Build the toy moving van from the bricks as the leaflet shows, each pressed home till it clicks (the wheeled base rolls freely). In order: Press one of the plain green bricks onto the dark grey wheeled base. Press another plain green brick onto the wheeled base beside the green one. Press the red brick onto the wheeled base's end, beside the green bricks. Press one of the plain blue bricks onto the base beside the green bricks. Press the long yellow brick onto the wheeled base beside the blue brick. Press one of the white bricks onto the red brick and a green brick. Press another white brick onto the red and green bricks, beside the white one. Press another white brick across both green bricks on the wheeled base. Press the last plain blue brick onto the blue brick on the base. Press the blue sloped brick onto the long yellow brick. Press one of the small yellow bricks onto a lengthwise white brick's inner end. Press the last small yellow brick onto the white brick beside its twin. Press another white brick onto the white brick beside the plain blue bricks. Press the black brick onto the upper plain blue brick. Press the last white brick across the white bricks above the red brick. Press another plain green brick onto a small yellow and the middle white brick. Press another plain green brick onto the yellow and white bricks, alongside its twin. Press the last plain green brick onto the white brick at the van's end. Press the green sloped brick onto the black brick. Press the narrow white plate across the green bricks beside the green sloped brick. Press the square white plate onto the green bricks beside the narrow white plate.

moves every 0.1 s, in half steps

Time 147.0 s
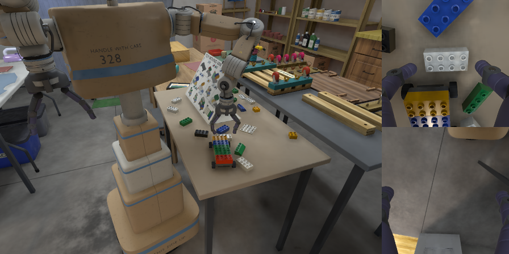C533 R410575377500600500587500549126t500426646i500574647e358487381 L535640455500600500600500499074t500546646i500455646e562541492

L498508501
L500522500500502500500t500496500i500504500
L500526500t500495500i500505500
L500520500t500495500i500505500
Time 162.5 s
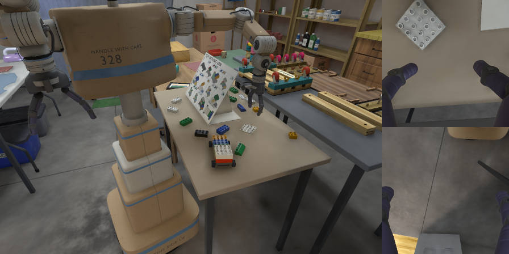C533 R410575377500600500587500549126t500426646i500574647e358488381 L578630489500600499476501597071t500544646i500456647e560534531

L553506594502490499500
L551506595502490499500
L540506599502490499500
L526506603501490497500
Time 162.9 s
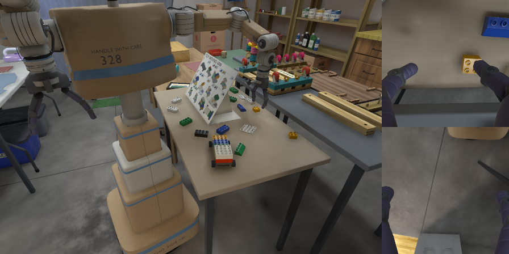C533 R411575377500600500587500549126t500426646i500574647e358488381 L588632511499600500469500595071t500544646i500456647e556534542

L512506610501492497500
L500506610500492500500
L495506613502492499500
L495508609502494499500
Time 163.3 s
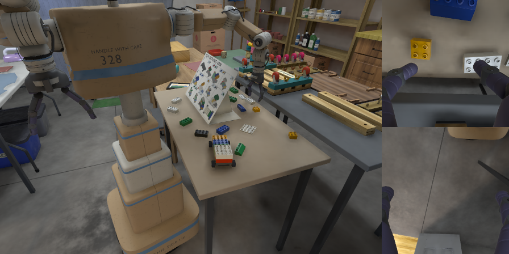C533 R410575377500600500587500549126t500426646i500574647e358488381 L589634535500600500463500593071t500544646i500456647e549533552

L495516597
L495524581500498500500
L496530553
L498528522
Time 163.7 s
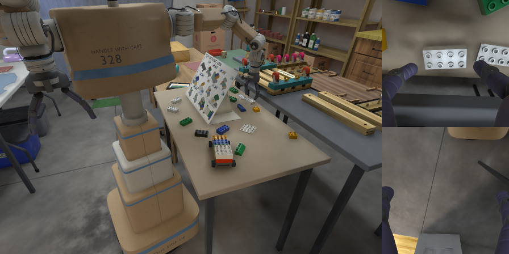C533 R410575377500600500587500549126t500426646i500574647e358488381 L588640549499600500462500592071t500544646i500456647e547533555

L498514504
hold
hold
hold
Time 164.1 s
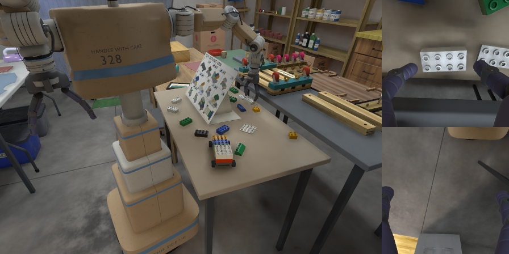C533 R410575377500600500587500549126t500426646i500574647e358488381 L588641549500600500462500592071t500544646i500456647e547534554

L499512498
L498524497t500495500i500505500e517502477
L498522497e516498475
L496514500t500495500i500505500e513500483
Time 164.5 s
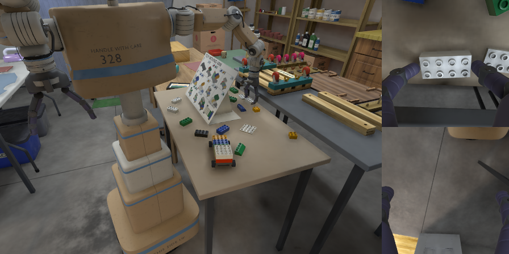C533 R411575377500600500587500549126t500426646i500574647e358487381 L589646549499600500462500592063t500540646i500460647e550534551

L497508502t500495500i500505500e506502490
Lt500495500i500505500e503500494
Lt500495499i500508499
L497494499t500483496i500526494
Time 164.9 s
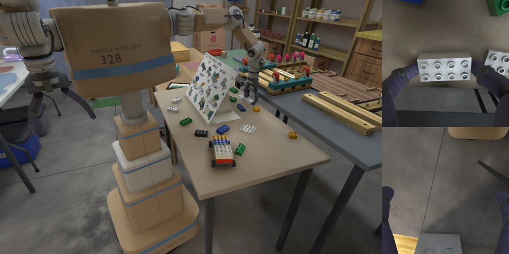C533 R410575377500600500587500549126t500426646i500574647e358487381 L588647549500600500462500592060t500538646i500461647e551534549

L496480498499504498500t500472492i500541486
L496464493499514498500t500469490i500545483e491480517
L490452474500534500500t500468490i500546482e488476516
L485448449500554500500t500468490
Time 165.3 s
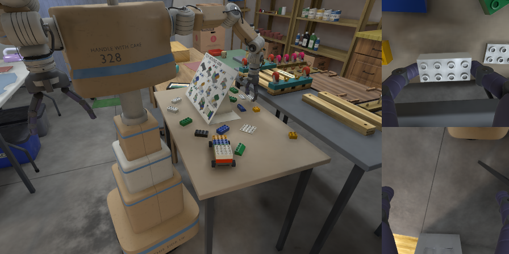C533 R410575377500600500587500549126t500426646i500574647e358487380 L587640545500600500479501598057t500536646i500463646e549531553

L481458421500568500500
L476472405502574499500
L473480396500578500500
L473484396501578502500
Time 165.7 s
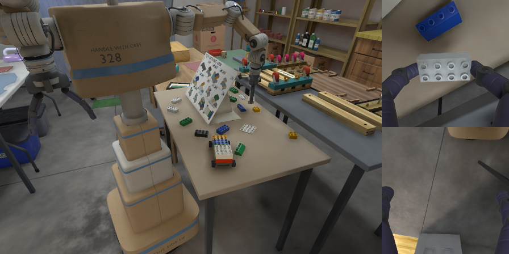C533 R410575377500600500587500549126t500426646i500574647e359487380 L583634527501600500527500596057t500536646i500463646e550529552

L473486396501580502500
L473484396500582500500
L474482393498584501500
L473484396500580500500
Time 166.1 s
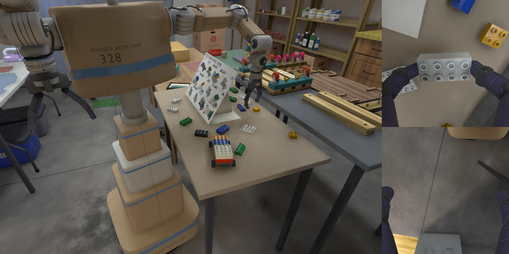C533 R410575377500600500587500549126t500426646i500574647e358487380 L578631501500600500582500557057t500536646i500463646e555531543

L473484396500576500500
L470484395500572500500
L460484401500564500500
L449484405500552500500
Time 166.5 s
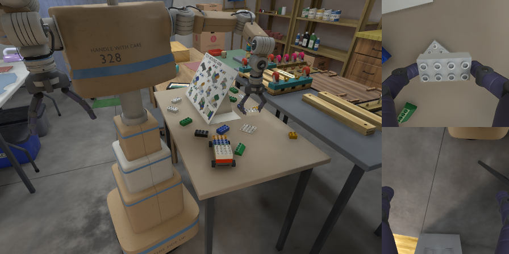C533 R411575377500600500587500549126t500426646i500574647e358487380 L570629479500600500600500509057t500536646i500463646e561536528

L434482408500530500500
L425482409e513506410
L419482406e509492398
L420482407e501478389
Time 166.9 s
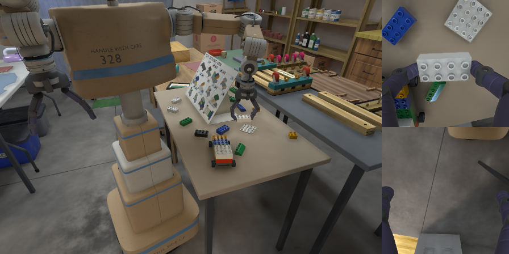C533 R410575377500600500587500549126t500426646i500574647e358487381 L555625459501600500600499500057t500536646i500463646e564537509

L417482407e492462380
L418482408e480460376
L421482409e469474384
L422484411e459478390
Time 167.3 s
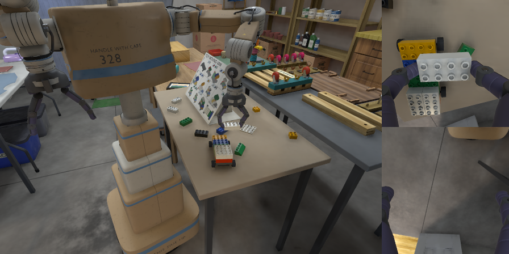C533 R410575377500600500587500549126t500426646i500574647e358487381 L540623441501600500600499500057t500536646i500463646e560530484

L430496420e454488402
L443508436
L466520464
L485524486
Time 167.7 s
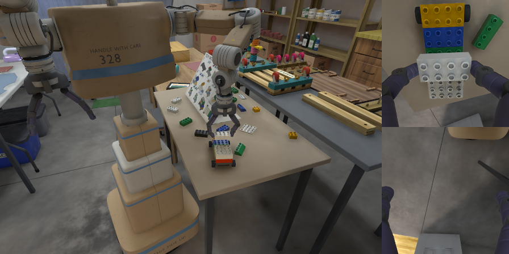C533 R410575376500600500587500549126t500426646i500574647e358487381 L528624427501600501600499501057t500536646i500463646e552530467

L497516499
L501504502498500501500
hold
hold
